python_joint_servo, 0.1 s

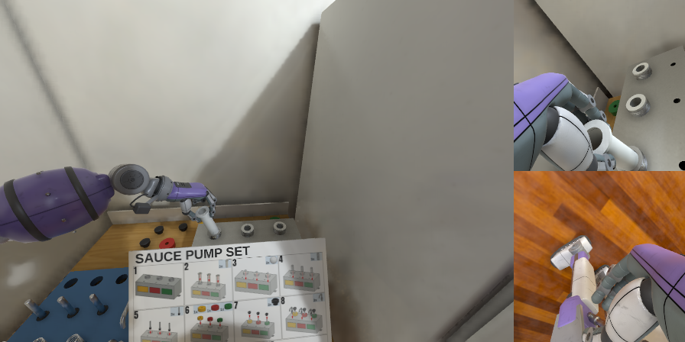R joints -11 29 -45 51 7 21 -152, -29 -214 491, 75 43 -50, -60 12 -79, 30, tips 15 25 124, 21 69 125, 4 69 126, -12 70 122. L joints 93 72 -70 102 99 -43 -22, 541 253 999, 16 -15 -97, -70 68 -22, 21, tips 15 -27 124, 24 -64 125, 6 -64 124, -10 -43 55. Torso joints 440. Base. Camera 172 18 1354, 88 17 -45, 20 -98 0
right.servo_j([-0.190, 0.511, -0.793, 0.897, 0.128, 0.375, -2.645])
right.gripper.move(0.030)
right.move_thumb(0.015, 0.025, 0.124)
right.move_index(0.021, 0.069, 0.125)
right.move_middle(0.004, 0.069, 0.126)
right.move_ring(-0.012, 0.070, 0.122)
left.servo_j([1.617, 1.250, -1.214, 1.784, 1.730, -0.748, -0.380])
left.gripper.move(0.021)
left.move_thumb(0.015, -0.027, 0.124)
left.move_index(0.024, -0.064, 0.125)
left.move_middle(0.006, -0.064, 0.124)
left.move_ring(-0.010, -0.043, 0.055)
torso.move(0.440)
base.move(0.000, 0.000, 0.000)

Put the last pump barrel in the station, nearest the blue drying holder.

right.servo_j([-0.191, 0.511, -0.792, 0.898, 0.128, 0.374, -2.646])
left.servo_j([1.666, 1.194, -1.226, 1.748, 1.679, -0.855, -0.318])
left.gripper.move(0.006)
left.move_thumb(0.017, -0.048, 0.117)
left.move_index(0.022, -0.052, 0.122)
left.move_middle(0.006, -0.055, 0.121)
left.move_ring(-0.010, -0.042, 0.056)
